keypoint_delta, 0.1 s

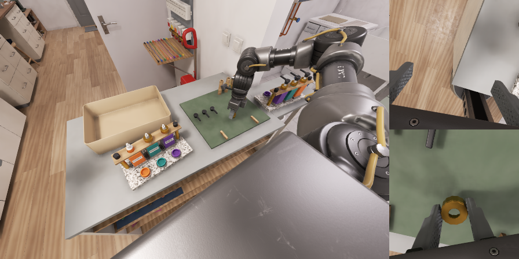R 203 553 522, 0 100 0, 51 0 86, 34. L -561 338 117, 0 100 0, 83 0 56, 110. Base. Head -34 53. Camera 606, 0 80 60, 100 0 0

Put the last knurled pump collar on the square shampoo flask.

R453477474506500506494500494 L499501500500499500500499500 B500500500
